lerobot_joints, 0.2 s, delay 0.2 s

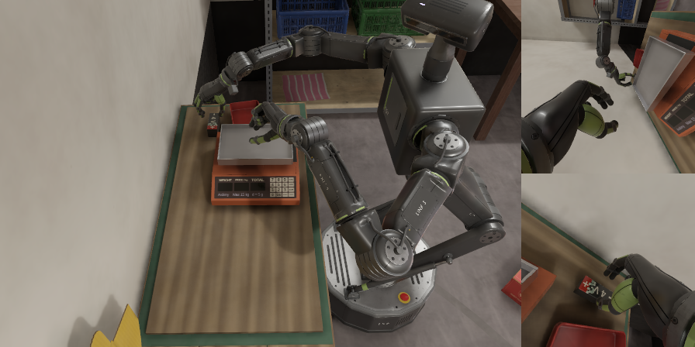R joints 77 40 -75 79 52 -64 45, 654 -233 88, 6 0 -100, 100 -4 6, 47, tips 15 16 124, 24 78 125, 6 78 125, -10 40 66, -22 39 60. L joints 81 55 -56 118 89 -51 -45, 493 104 298, 73 -19 -65, 11 98 -17, 31, tips 14 -23 124, 23 -70 125, 6 -70 125, -10 -40 66, -22 -39 59. Torso joints 353. Base. Camera 470 883 1012, 1 -66 -75, -100 1 -3
{"right_j1.pos": 77.3, "right_j2.pos": 39.8, "right_j3.pos": -74.9, "right_j4.pos": 79.2, "right_j5.pos": 51.6, "right_j6.pos": -64.1, "right_j7.pos": 45.0, "right_grip.pos": 49, "right_thumb_x.pos": 15.2, "right_thumb_y.pos": 15.8, "right_thumb_z.pos": 124.1, "right_index_x.pos": 23.7, "right_index_y.pos": 77.7, "right_index_z.pos": 125.2, "right_middle_x.pos": 6.4, "right_middle_y.pos": 77.9, "right_middle_z.pos": 125.1, "right_ring_x.pos": -9.7, "right_ring_y.pos": 39.8, "right_ring_z.pos": 66.1, "right_little_x.pos": -21.7, "right_little_y.pos": 38.7, "right_little_z.pos": 59.8, "left_j1.pos": 81.4, "left_j2.pos": 55.4, "left_j3.pos": -56.3, "left_j4.pos": 118.3, "left_j5.pos": 88.9, "left_j6.pos": -51.0, "left_j7.pos": -45.0, "left_grip.pos": 33, "left_thumb_x.pos": 14.4, "left_thumb_y.pos": -23.4, "left_thumb_z.pos": 124.4, "left_index_x.pos": 23.3, "left_index_y.pos": -69.6, "left_index_z.pos": 125.0, "left_middle_x.pos": 5.8, "left_middle_y.pos": -70.1, "left_middle_z.pos": 124.8, "left_ring_x.pos": -9.8, "left_ring_y.pos": -39.9, "left_ring_z.pos": 65.8, "left_little_x.pos": -21.6, "left_little_y.pos": -39.2, "left_little_z.pos": 59.2, "t1.pos": 352.5, "forward.pos": 0.0, "left.pos": 0.0, "turn_left.pos": 0.0}

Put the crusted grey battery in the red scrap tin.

{"right_j1.pos": 74.5, "right_j2.pos": 39.2, "right_j3.pos": -77.3, "right_j4.pos": 78.5, "right_j5.pos": 48.2, "right_j6.pos": -61.4, "right_j7.pos": 49.5, "right_grip.pos": 49, "right_thumb_x.pos": 15.2, "right_thumb_y.pos": 15.9, "right_thumb_z.pos": 124.1, "right_index_x.pos": 23.6, "right_index_y.pos": 78.5, "right_index_z.pos": 124.8, "right_middle_x.pos": 6.6, "right_middle_y.pos": 78.8, "right_middle_z.pos": 125.2, "right_ring_x.pos": -9.8, "right_ring_y.pos": 39.7, "right_ring_z.pos": 66.1, "right_little_x.pos": -21.6, "right_little_y.pos": 38.7, "right_little_z.pos": 59.8, "left_j1.pos": 81.3, "left_j2.pos": 55.5, "left_j3.pos": -56.3, "left_j4.pos": 118.4, "left_j5.pos": 88.8, "left_j6.pos": -50.9, "left_j7.pos": -45.1, "left_grip.pos": 33, "left_thumb_x.pos": 14.5, "left_thumb_y.pos": -23.5, "left_thumb_z.pos": 124.4, "left_index_x.pos": 23.3, "left_index_y.pos": -69.5, "left_index_z.pos": 125.0, "left_middle_x.pos": 5.9, "left_middle_y.pos": -70.2, "left_middle_z.pos": 124.8, "left_ring_x.pos": -9.9, "left_ring_y.pos": -40.7, "left_ring_z.pos": 65.5, "left_little_x.pos": -21.5, "left_little_y.pos": -39.4, "left_little_z.pos": 58.6, "t1.pos": 353.2, "forward.pos": 0.0, "left.pos": 0.1, "turn_left.pos": 0.0}
